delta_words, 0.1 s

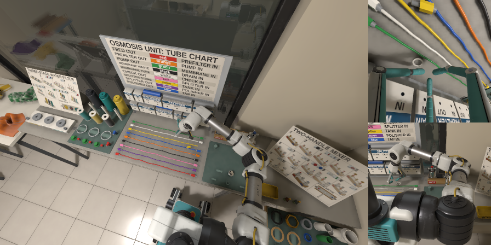R -35 937 498, -27 90 33, -96 -29 2, 21, tips 0 -21 183, 13 8 184, -13 7 184. Base. Camera 975, 0 86 51, 100 0 0

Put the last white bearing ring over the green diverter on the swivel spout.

R left 4 down 13 away 4 tipaway 1 open 25t500488501i514508501m486508501 B500500500
